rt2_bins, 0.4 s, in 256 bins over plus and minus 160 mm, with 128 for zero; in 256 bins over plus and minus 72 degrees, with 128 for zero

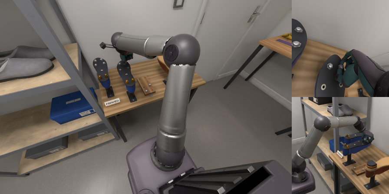R 657 -10 168, -2 1 -100, 89 -45 -2, 4, tips 19 33 105, 18 61 108, 7 43 65, -9 41 58, -21 40 53. Base. Camera 10 123 626, 56 -25 -79, -40 -91 0

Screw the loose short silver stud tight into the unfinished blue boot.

0 128 128 128 128 128 115 237 128 120 131 126 139 132 128 128 129 128 127 129 128 128 128 128 128 128
